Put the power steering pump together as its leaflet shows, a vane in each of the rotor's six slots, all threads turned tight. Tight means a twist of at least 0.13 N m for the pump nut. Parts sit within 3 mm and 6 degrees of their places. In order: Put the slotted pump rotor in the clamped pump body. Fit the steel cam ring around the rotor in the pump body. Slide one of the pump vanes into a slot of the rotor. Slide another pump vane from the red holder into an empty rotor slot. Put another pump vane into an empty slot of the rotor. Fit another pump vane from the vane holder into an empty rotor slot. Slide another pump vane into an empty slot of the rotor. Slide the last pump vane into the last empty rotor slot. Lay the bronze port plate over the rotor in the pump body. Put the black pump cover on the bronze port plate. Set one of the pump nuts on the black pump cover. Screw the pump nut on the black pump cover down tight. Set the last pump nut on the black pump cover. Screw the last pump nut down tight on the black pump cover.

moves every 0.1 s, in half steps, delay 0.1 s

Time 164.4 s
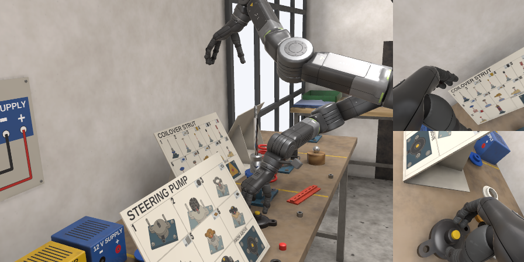C513 R542635521501600500409501458042t515518624i524575625m506576625r490540566l479539560e618575588 L525519579500600500588500453096t515512623i521394624m504394625r487393622l472396602e567517507

R502498501
Rt500503500i500498500m500498500
Rt500509500i500492500m500492500
Rt500512500i500489500m500489500
Rt500511500i500489500m500488500
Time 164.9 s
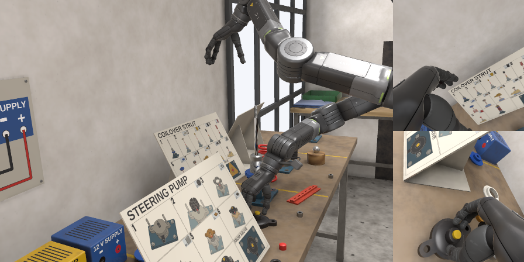C513 R541635521500600500409500458032t515524624i524571625m506571625r490540566l479539560e618575587 L525519579500600500588500453096t515512623i521394624m504394625r487393622l472396602e567517507

Rt500507500i500492500
Rt501504498i500500499m500501499
Rt501512496i499497498m500498498r500500497l500500498
Rt502520493i498493497m499494496l501500497
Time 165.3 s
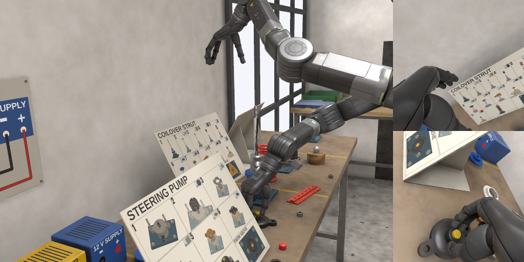C513 R541635521501600500409501458022t515529624i524566625m506566625r490540565l479539559e618575587 L525519579500600500588500453096t515512623i521394624m504394625r487393622l472396602e567517507

Rt502517494i498491497r500500497
Rt502518494i499488497m500491497r500500497l501501497
Ri499488497m500491497r500500497
Rr500500497l500500498
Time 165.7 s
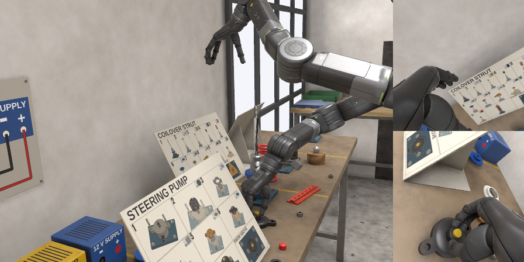C513 R541635521500600500409500458020t515531623i524566625m506565624r490540562l479540556e618576587 L525519579500600500588500453096t515512623i521394624m504394625r487393622l472396602e567517507

Rr500500497l500500498
hold
R503490500r500501497l500501498
R503476500
R509458508502502501500
